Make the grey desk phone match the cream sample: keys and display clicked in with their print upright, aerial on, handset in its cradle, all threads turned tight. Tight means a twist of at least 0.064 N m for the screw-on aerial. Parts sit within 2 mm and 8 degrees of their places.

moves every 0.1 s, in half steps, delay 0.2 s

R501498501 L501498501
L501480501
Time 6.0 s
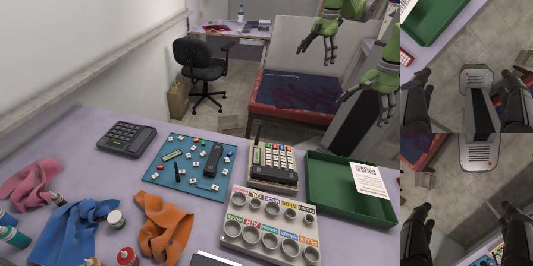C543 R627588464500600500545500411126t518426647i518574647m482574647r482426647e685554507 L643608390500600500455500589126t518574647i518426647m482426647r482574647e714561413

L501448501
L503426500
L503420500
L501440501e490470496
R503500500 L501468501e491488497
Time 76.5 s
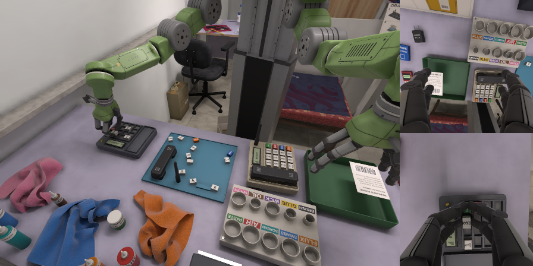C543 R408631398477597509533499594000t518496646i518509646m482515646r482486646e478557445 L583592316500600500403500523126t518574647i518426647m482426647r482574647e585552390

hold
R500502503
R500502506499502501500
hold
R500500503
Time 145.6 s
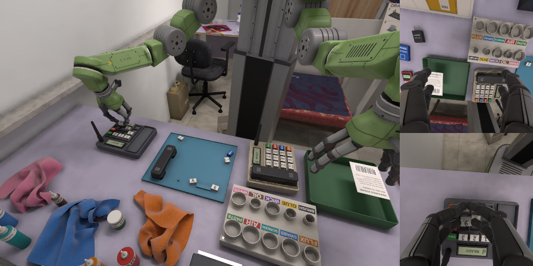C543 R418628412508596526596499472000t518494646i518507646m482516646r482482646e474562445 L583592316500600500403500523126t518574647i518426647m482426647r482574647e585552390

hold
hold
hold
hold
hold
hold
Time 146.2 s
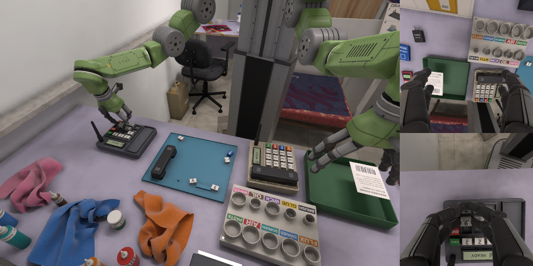C543 R418630413509597525594500467000t518494646i518507646m482516646r482482646e472563445 L583592316500600500403500523126t518574647i518426647m482426647r482574647e585552390

hold
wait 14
R501500501t500500499i500498499m500496499r500504499
R503502503t500493500i500506500m500501499r500500499
R503502503499498501500t500485501i500514501m500506500r500496500
R501500501t500484501i500516501m500507500r500495500
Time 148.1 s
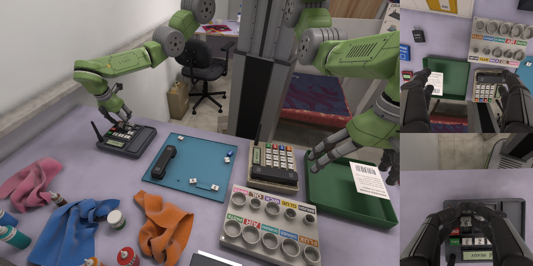C543 R418631412509597525594500467000t518494646i518507646m482516646r482482646e472563445 L583592316500600500403500523126t518574647i518426647m482426647r482574647e585552390

R501492501500500500500m500508501r500495501
R501488501m500508501
R501490501m500503500r500499500
hold
Rm500499500
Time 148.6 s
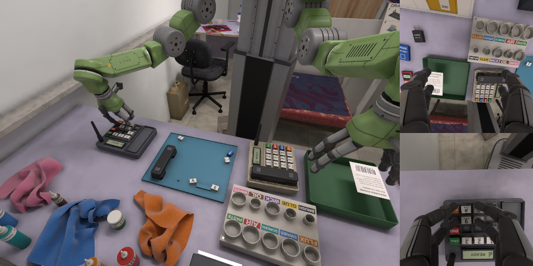C543 R418630412509597524595500467031t518476646i518523647m482524647r482476647e473563446 L583592316500600500403500523126t518574647i518426647m482426647r482574647e585552390

Rm500499500
R504498501499500499500
R518496498495502490500
R531494496494506483500
R525498496495504485500
R511506500
R503520503
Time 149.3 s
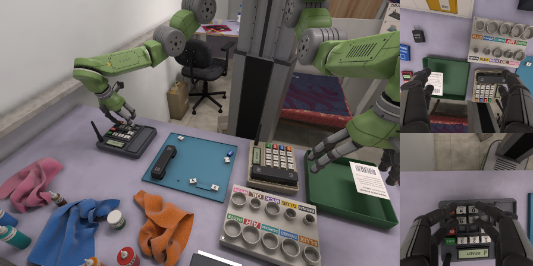C543 R422629412515596522594493466032t518476646i518524647m482524646r482476646e473562446 L583592316500600500403500523126t518574647i518426647m482426647r482574647e585552390

R501530501
R503526503
Rr500496503
R507520501r500495504
R507518501501500496500r500494505
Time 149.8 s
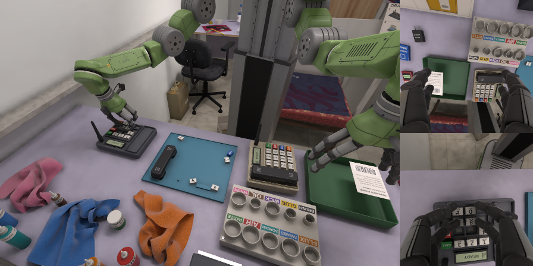C543 R422631412517596520593491465032t518476646i518524647m482524646r482480643e472563446 L583592316500600499403500523126t518574647i518426647m482426647r482574647e585552390

R510512501t500502500i500498500m500498500r500495505
R518480498i500497499m500497499r500496503
R534448493501500496500t500506499i500491498m500492498r500503501
R566436480501504499500t500509498i500486496m500487497r500512497
R602448468501508501500t500509497i500487496m500488497r500513496
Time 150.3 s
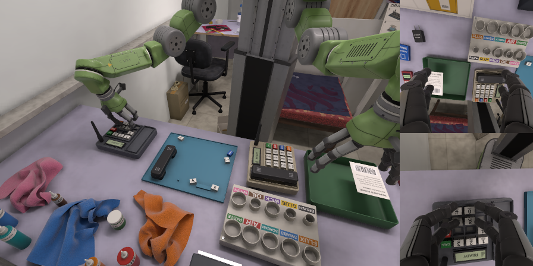C543 R424630411517596520593491465029t518477646i518522647m482523646r482477646e473563446 L583592316500600500403500523126t518574647i518426647m482426647r482574647e585552390

R626468463501510501500t500496501i500506502m500505502r500497502
R629482460501510501500t500493502m500509503r500492503
R628492458503510500500
R626498457503510500500
R628500456501512501500
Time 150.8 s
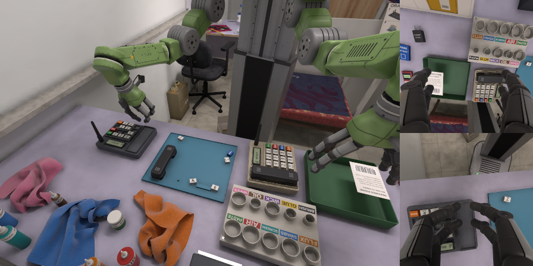C543 R448619403516597520591493459021t518481646i518517646m482518646r482482646e487563450 L583592316500600500403500523126t518574647i518426647m482426647r482574647e585552390

R630504458501512501500
R629506460501512501500
R629508460501510501500
R629510460501510501500
R628514458500510500500
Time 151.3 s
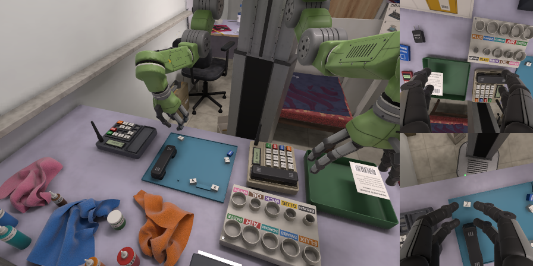C543 R480620392516597521587496450027t518479647i518521647m482521647r482479647e499568451 L583592316500600500403500523126t518574647i518426647m482426647r482574647e585552390

R628518458500512500500
R625524458500512500500
R622534461501512501500
R614544464500510503500
R584548475499508501500
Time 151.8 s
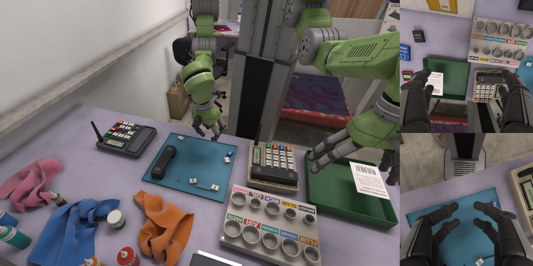C543 R509624383515597521583499444027t518479647i518521647m482521647r482479647e507574445 L583592316500600500403500523126t518574647i518426647m482426647r482574647e585552390

R549546486
R520530497
hold
R500500503499502499500
hold
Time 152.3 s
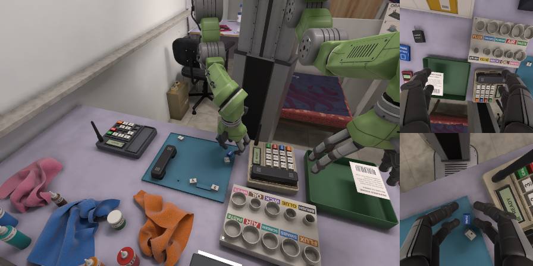C543 R530635376515597521579501439027t518479647i518521647m482521647r482479647e512575439 L583592316500600500403500523126t518574647i518426647m482426647r482574647e585552390

hold
R499510501t500503500i500497500m500497500r500503500
R499522501499502499500t500505500i500495500m500495500r500505500
R499520501t500505500i500495500m500495500r500505500
Rt500505500i500495500m500495500r500505500
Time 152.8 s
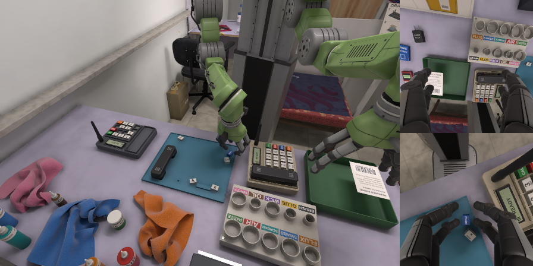C543 R530636376516597521578500438026t518479647i518521647m482521647r482479647e512575440 L583592316500600500403500523126t518574647i518426647m482426647r482574647e585552390

Rt500505500i500495500m500495500r500505500
Rt500505500i500495500m500495500r500505500
Rt500505500i500495500m500499500r500501500
Rt500505500i500495500
Rt500505500i500494500m500500499r500500499
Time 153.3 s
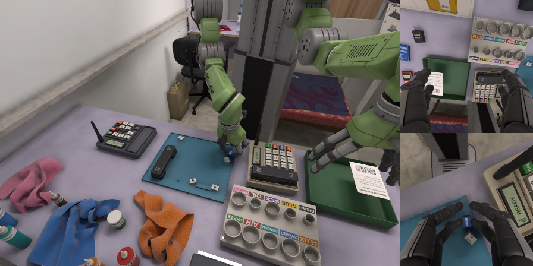C543 R530639375516597520578500437011t518487647i518514647m482515647r482485647e512576440 L583592316500600500403500523126t518574647i518426647m482426647r482574647e585552390

Rt500505500i500494500
Rt500501500i500497499m500496499r500504499
Rt500503498i500494496m500490497r500510497
Rt500502498i500495497m500492498r500508498
R500496503i500497498m500494498r500506498
R500492503
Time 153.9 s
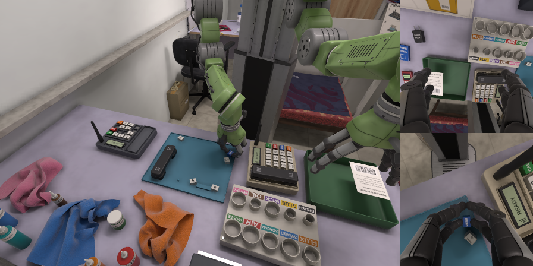C543 R530639376516597520578500437000t518494646i518506646m482514647r482486647e512576440 L583592316500600500403500523126t518574647i518426647m482426647r482574647e585552390

R499482504
R494454506
R489428512500498500500
R479424519500490500500
R470436526501480501500
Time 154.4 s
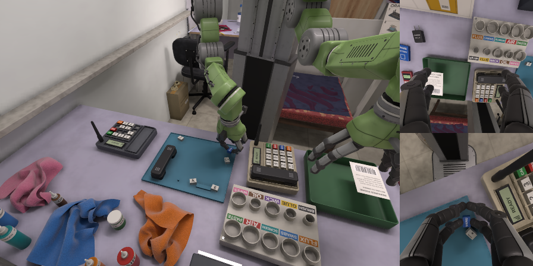C543 R529632376516597520578500437000t518494646i518507646m482514647r482486647e512575441 L583592316500600500403500523126t518574647i518426647m482426647r482574647e585552390

R465444528501474501500
R458446532500472500500
R439448541500466500500
R418452552501458501500
R400458556501452501500
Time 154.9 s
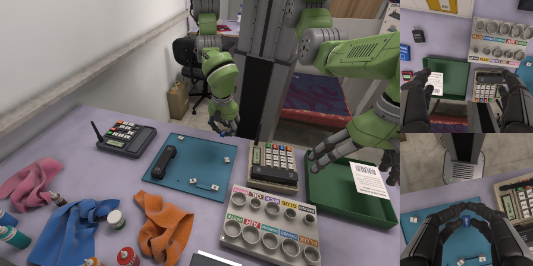C543 R522618382513597522587499451000t518494646i518507646m482514647r482486647e510570444 L583592316500600500403500523126t518574647i518426647m482426647r482574647e585552390

R387464558501448501500
R378474556501444501500
R374480552501444501500
R371486549501444501500
R370492547501446501500e486474520 Le500502500
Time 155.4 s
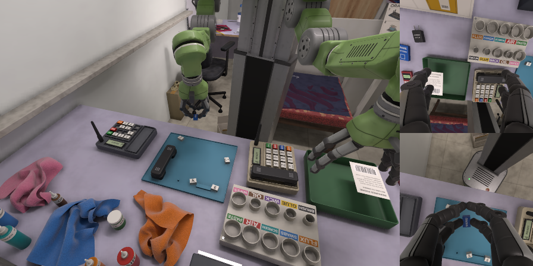C543 R493608396502597525600499495000t518494646i518507646m482514647r482486647e506556455 L583592316500600500403500523126t518574647i518426647m482426647r482574647e585552390

R368498546501446501500e486488515
R367500542500444503500e483506509
R367506539500444503500e480514503
R365508535500444503500e476510496
R364514531500444503500e470510491 Le500498500
